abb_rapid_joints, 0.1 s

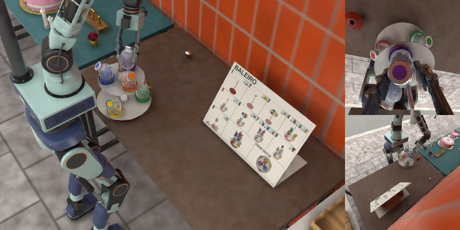R joints 25 26 45 123 -24 62 5, 328 45 252, -30 -17 -94, 51 -86 -1, 55. Torso joints 408. Base. Camera -342 -1192 1463, 39 53 -75, 81 -59 0
MoveAbsJ [24.7,25.8,44.9,122.9,-24.2,61.8,5.5], vmax, fine, tool0;
g_MoveTo 54.8;
Set_torso [407.8];
Set_base [0.0,0.0,0.0];

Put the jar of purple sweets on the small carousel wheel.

MoveAbsJ [23.9,27.1,44.0,123.3,-25.4,60.2,6.4], vmax, fine, tool0;
g_MoveTo 44.3;
Set_base [0.1,0.1,0.0];
